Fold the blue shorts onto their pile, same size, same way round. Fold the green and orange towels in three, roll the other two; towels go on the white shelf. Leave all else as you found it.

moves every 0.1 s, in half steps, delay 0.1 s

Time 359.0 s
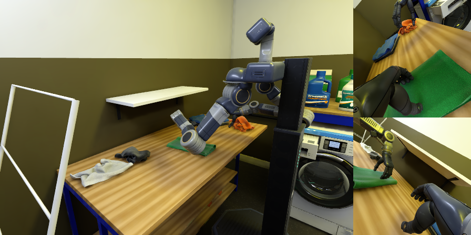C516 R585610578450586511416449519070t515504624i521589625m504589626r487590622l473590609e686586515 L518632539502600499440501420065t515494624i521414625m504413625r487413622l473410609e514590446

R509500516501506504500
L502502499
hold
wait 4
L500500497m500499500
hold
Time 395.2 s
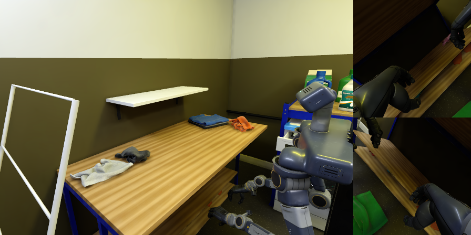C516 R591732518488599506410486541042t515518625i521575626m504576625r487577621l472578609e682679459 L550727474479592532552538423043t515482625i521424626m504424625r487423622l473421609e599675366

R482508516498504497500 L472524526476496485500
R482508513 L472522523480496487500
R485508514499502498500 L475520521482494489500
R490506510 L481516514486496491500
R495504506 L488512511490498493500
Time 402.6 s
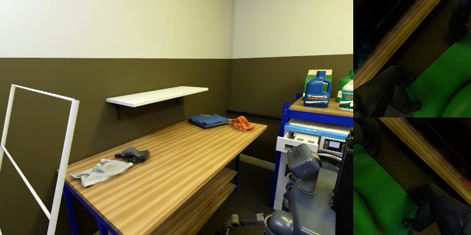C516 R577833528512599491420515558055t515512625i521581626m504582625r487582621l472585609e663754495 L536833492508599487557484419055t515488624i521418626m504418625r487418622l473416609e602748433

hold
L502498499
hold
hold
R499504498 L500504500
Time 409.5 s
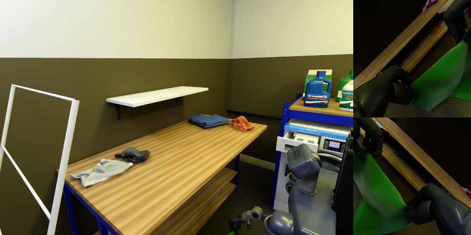C516 R593790514485599507411483543005t516532625i521553626m501551627r487548622l472549610e685749453 L556790474491599514552517416003t519459623i521437624m509445629r487446622l472444609e587747367

R520470483505492506500e515482469 L525470477505502504500
R513478488502496503500 L518480484504502502500
R508490494500498503500 L510490493
R503496498 L503496498
hold
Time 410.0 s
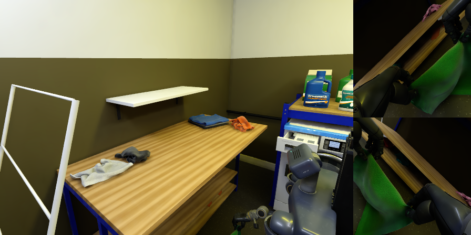C516 R596785511481598508410479539004t516533625i521553626m501551628r487548622l472549610e688746448 L560785470489598518551521416003t519459623i521437624m509445629r487446622l472444609e587743361

hold
hold
hold
L500498500
R500494500e500494500 L500492500e499492498
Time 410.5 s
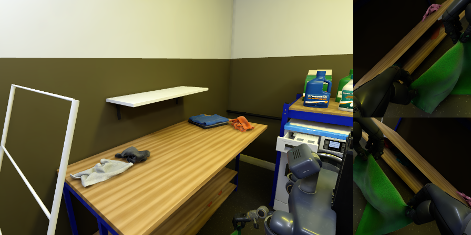C516 R596785511481598508410479539004t516533625i521553626m501551628r487548622l472549610e688746448 L560785470489598517551520416003t519459623i521437624m509445629r487446622l472444609e587743361

R500484500e500484500 L500484500e499484498
R500476500e500476500 L500478500e499476498
R500470500e500470500 L500470500e500470500
R500462500e500462500 L500462500e500462500
R500456500e500458500 L500456500e500458500
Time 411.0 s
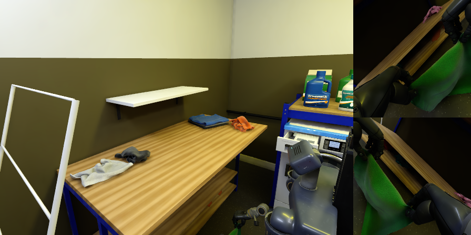C516 R596778511481598508410479539004t516533625i521553626m501551628r487548622l472549610e688739449 L560778470489598517551520416003t519459623i521437624m509445629r487446622l472444609e587736361

R502450499e500458500 L502450499e500458500
R502448499e500460500 L502448499e500460500
R500456500e500460500 L500454500e500460500
R500458500e500460500 L500456500e500460500
R500460500e500460500 L500460500e500460500
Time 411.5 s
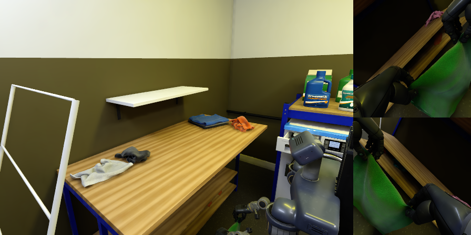C516 R596765511481598508410479539004t516533625i521553626m501551628r487548622l472549610e688728449 L560765470489598517551520416003t519459623i521437624m509445629r487446622l472444609e587725361

R500460500e502460499 L500460500e500460500
R500458500e500460500 L500458500e500460500
R502458499e502460499 L500460500e502460499
R502462499e502460499 L502462499e502460499
R500460500e500460500 L502460499e500460500
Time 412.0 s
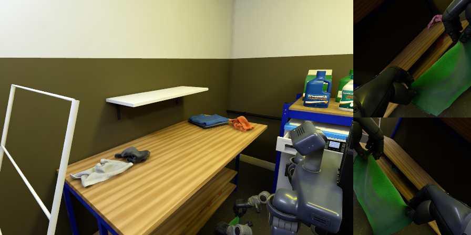C516 R596754511481598508410479539004t516533625i521553626m501551628r487548622l472549610e688717449 L560754470489598517551520416003t519459623i521437624m509445629r487446622l472444609e587714361

R500460500e500460500 L500458500e500460500
R500460500e500460500 L500460500e500460500
R502458499e500460500 L500458500e500460500
R502458499e500460500 L502460499e499460498
R500460500e500460500 L502462499e500460500
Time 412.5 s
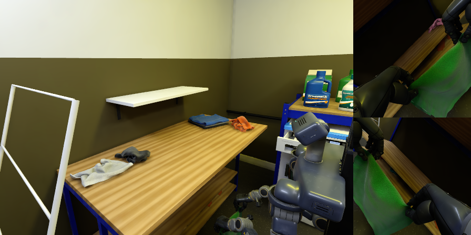C516 R596742511481598508410479539004t516533625i521553626m501551628r487548622l472549610e688706449 L560742470489598517551520416003t519459623i521437624m509445629r487446622l472444609e587702361

R500460500e500460500 L500460500e500460500
R501460502e500460500 L501458502e500460500
R503460500e500460500 L501458502e500460500
R502458499e500460500 L502458499e500460500
R500458500e500460500 L502458499e502460499
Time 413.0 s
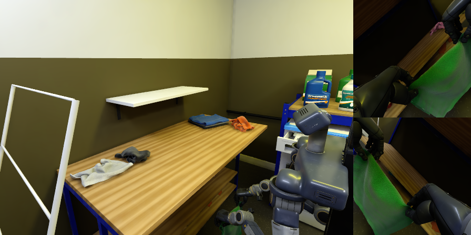C516 R596731511481598508410479539004t516533625i521553626m501551628r487548622l472549610e688695449 L560731470489598517551520416003t519459623i521437624m509445629r487446622l472444609e587691361

R500460500e500460500 L500460500e500458500
R500460500e500458500 L500460500e500458500
R502458499e502458499 L500458500e500458500
R502458499e502458499 L502458499e500458500
R500460500e500458500 L502460499e500458500
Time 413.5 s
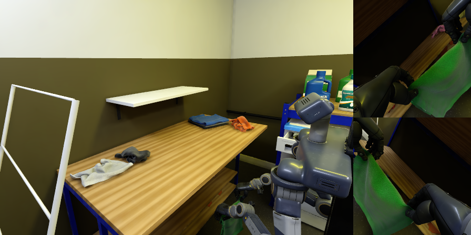C516 R596720511481598508410479539004t516533625i521553626m501551628r487548622l472549610e688683449 L560720470489598517551520416003t519459623i521437624m509445629r487446622l472444609e587680361

R500460500e500458500 L500458500e500458500
R502460499e502458499 L500462500e500458500
R502466499e502458499 L502468499e502458499
R502476499e502468499 L502476499e502468499
R501486502e500482500 L503484500e500482500
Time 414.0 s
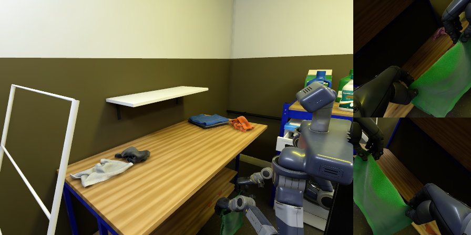C516 R596711511481598508410479539004t516533625i521553626m501551628r487548622l472549610e688672449 L560711470489598517551520416003t519459623i521437624m509445629r487446622l472444609e587669361

R501492502e500494500 L503490500
hold
L500498500
L500498500
hold
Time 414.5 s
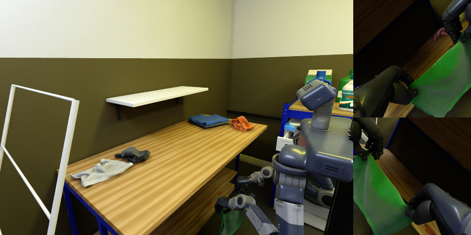C516 R596710511481598508410479539004t516533625i521553626m501551628r487548622l472549610e688672449 L560710470489598517551520416003t519459623i521437624m509445629r487446622l472444609e587668361

hold
hold
hold
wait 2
B495500500
B482500500
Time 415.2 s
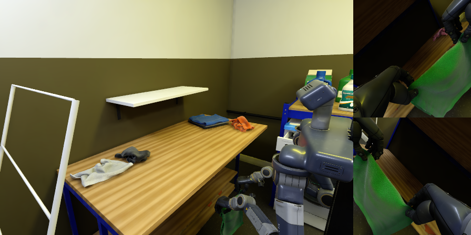C516 R596710511481598508410479539004t516533625i521553626m501551628r487548622l472549610e688672448 L560710470489598517551520416003t519459623i521437624m509445629r487446622l472444609e587668361

B470499499
B465499499
R503498498 B473500499
B488500500
hold
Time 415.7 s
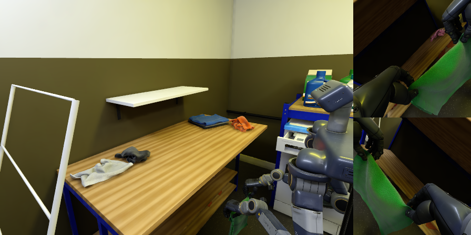C516 R608709501480598508410479539004t516533625i521553626m501551628r487548622l472549610e699671439 L572709461489598518550521416003t519459623i521437624m509445629r487446622l472444609e598668352

hold
hold
hold
hold
hold
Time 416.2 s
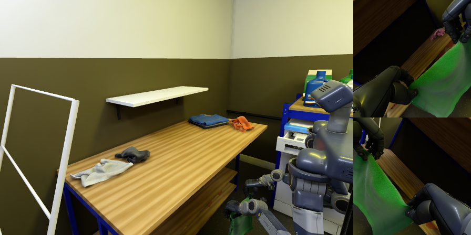C516 R607710502481598508410479539004t516533625i521553626m501551628r487548622l472549610e699672440 L571710462489598518550520416003t519459623i521437624m509445629r487446622l472444609e597668352

hold
hold
hold
hold
R500494500 L502492499
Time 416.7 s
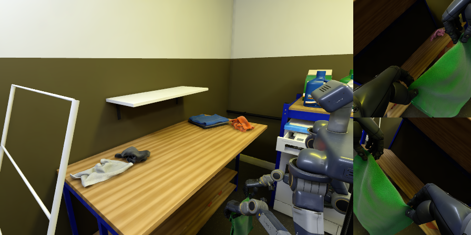C516 R607710502481598508410479539004t516533625i521553626m501551628r487548622l472549610e699672439 L571710462489598517550520416003t519459623i521437624m509445629r487446622l472444609e597668352

R500486500e500486500 L502486499e500486500
R502478499e500476500 L500480500e500476500
R502474499e502470499 L500474500e500472500
R502470499e500468500 L501468502e500470500
R501462502e500462500 L503462500e500464500
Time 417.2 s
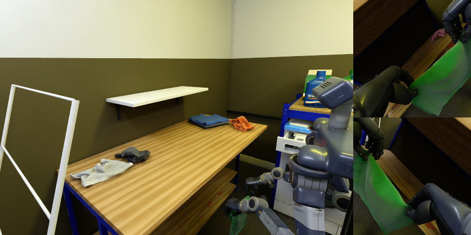C516 R607705502481598508410479539004t516533625i521553626m501551628r487548622l472549610e699666440 L571705462489598517550520416003t519459623i521437624m509445629r487446622l472444609e597662352

R503456500e500460500 L502456499e500460500
R502450499e500460500 L502450499e500460500
R502452499e500460500 L500452500e500460500
R500456500e498460501 L500456500e500460500
R500456500e498460501 L500456500e500460500
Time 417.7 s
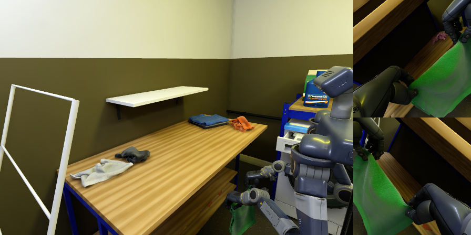C516 R607693502481598508410479539004t516533625i521553626m501551628r487548622l472549610e699654440 L571692462489598518550521416003t519459623i521437624m509445629r487446622l472444609e597651352

R502458499e500460500 L502458499e500460500
R502458499e500460500 L502460499e500460500
R500458500e500460500 L502458499e500460500
R500462500e500460500 L500460500e500460500
R502462499e500460500 L500460500e500460500
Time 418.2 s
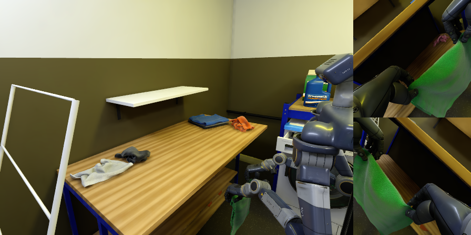C516 R606681502481598508410479539004t516533625i521553626m501551628r487548622l472549610e699643440 L571681462489598517550520416003t519459623i521437624m509445629r487446622l472444609e597640352

R502460499e500460500 L503460500e500460500
R503458500e500460500 L503458500e500460500
R503458500e500460500 L502458499e500460500
R502460499e500460500 L502460499e500460500
R500462500e500460500 L502462499e500460500
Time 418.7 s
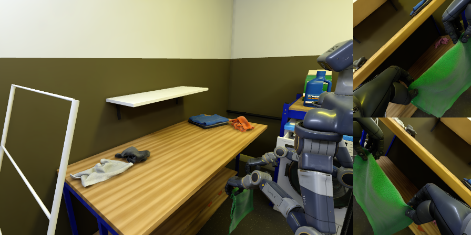C516 R607670502481598508410479539004t516533625i521553626m501551628r487548622l472549610e699632440 L571670462489598517550520416003t519459623i521437624m509445629r487446622l472444609e597629352

R500458500e500460500 L500458500e500460500
R502456499e500460500 L500458500e500460500
R502458499e500460500 L502458499e500460500
R502462499e500460500 L502460499e500460500
R502462499e500460500 L502460499e500460500
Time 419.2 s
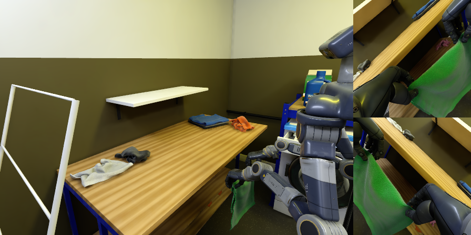C516 R607659502481598508410479539004t516533625i521553626m501551628r487548622l472549610e699621440 L571659462489598517550520416003t519459623i521437624m509445629r487446622l472444609e597618352

R503460500e500460500 L503460500e500460500
R503460500e500460500 L503460500e500460500
R500458500e500460500 L502458499e500460500
R500458500e500460500 L500458500e500460500
R502460499e500460500 L500460500e500460500
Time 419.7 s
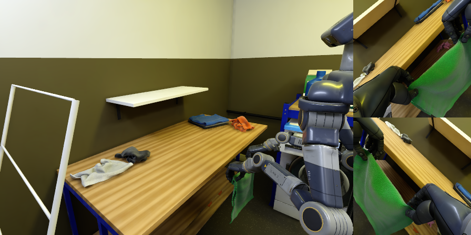C516 R606648502481598508410479539004t516533625i521553626m501551628r487548622l472549610e699610440 L571648462489598517550520416003t519459623i521437624m509445629r487446622l472444609e597606352

R502460499e500460500 L503460500e500460500
R502460499e500460500 L502460499e502460499
R503458500e500460500 L502460499e502460499
R503458500e500460500 L502458499e500460500
R502460499e500460500 L502458499e500460500
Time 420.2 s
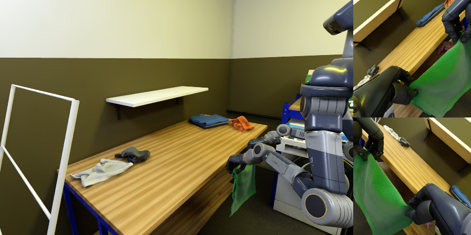C516 R607637502481598508410479539004t516533625i521553626m501551628r487548622l472549610e699599440 L571637462489598517550520416003t519459623i521437624m509445629r487446622l472444609e597595352

R502460499e500460500 L502460499e500460500
R502462499e500460500 L503462500e500460500
R502460499e500460500 L503460500e500460500
R502460499e500460500 L502458499e500460500
R502458499e500460500 L502458499e500460500
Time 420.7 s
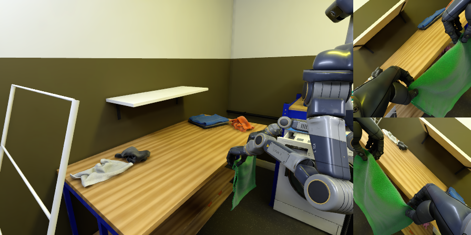C516 R607626502481598508410479539004t516533625i521553626m501551628r487548622l472549610e699588440 L571626462489598517550520416003t519459623i521437624m509445629r487446622l472444609e597584352

R502460499e500460500 L500460500e500460500
R503458500e500460500 L502458499e500460500
R503460500e500460500 L502458499e500460500
R502464499e500460500 L503464500e500460500
R502470499e500460500 L503470500e500460500
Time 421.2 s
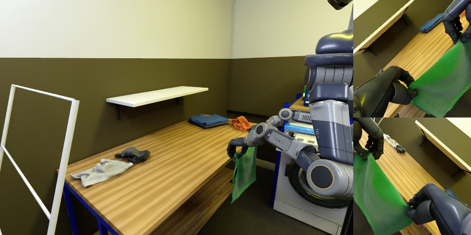C516 R607615502481598508410479539004t516533625i521553626m501551628r487548622l472549610e699577440 L571615462489598517550520416003t519459623i521437624m509445629r487446622l472444609e597573352

R502476499e500466500 L502476499e500466500
R503482500e500480500 L502484499e502480499
R503490500e500490500 L502490499e500492500
hold
L503496500
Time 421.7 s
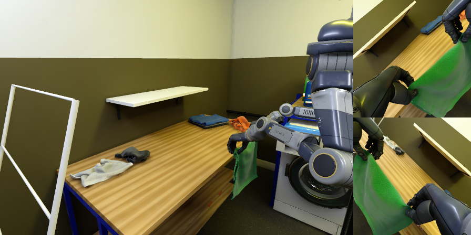C516 R607610502481598508410479539004t516533625i521553626m501551628r487548622l472549610e699572439 L571610462489598517550520416003t519459623i521437624m509445629r487446622l472444609e597568352

hold
R502496499
hold
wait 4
L502498499
Le522506503
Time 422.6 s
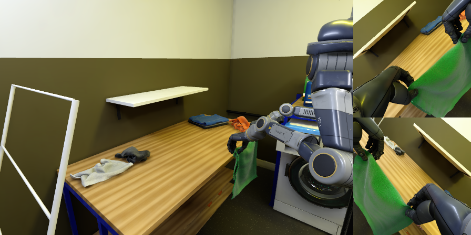C516 R607610502481598508410479539004t516533625i521553626m501551628r487548622l472549610e699572439 L571610462489598517550520416003t519459623i521437624m509445629r487446622l472444609e598568352

Le540510507
Le542512509
Le540510510
Le538510511
Le537508513
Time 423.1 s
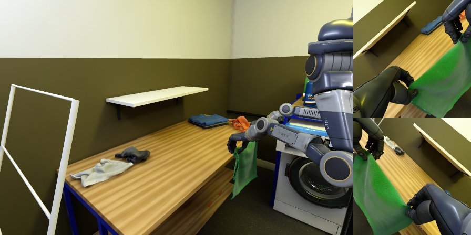C516 R607610502481598508410479539004t516533625i521553626m501551628r487548622l472549610e699571439 L571610462489598518550521416003t519459623i521437624m509445629r487446622l472444609e608571355

R500494500 L502494499e530506510
R502484499502500503500 L503484498503500500500
R502472499502500506500 L503472498504500502500
R502458499503500508500 L500460497506500505500
R500450500504500509500 L499450498509500506500
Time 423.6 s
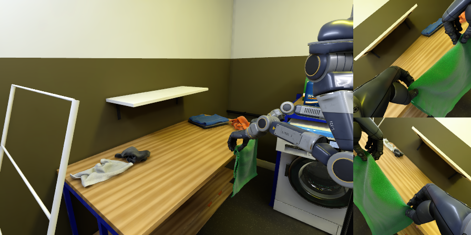C516 R606604502478597510411476539004t516533625i521553626m501551628r487548622l472549610e700571439 L571604462487597521550524417003t519459623i521437624m509445629r487446622l472444609e613571355

R500444500504500509500 L500444500509500506500
R500442500504500512500 L500442500509500506500
R498442501504500512500 L497442500510500507500
R497444502506500511500 L497444500510500507500
R497444502506498511500 L498444501511500504500i499508497
